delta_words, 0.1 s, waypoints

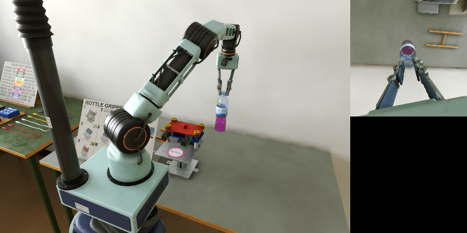R 243 424 1095, 0 100 4, -99 -1 10, 25. Base. Camera 743, 0 46 89, 100 0 0

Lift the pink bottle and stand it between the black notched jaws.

R left 40 up 40 near 30 tipnear 10 ccw 14 tipright 1 close 5 B500499500
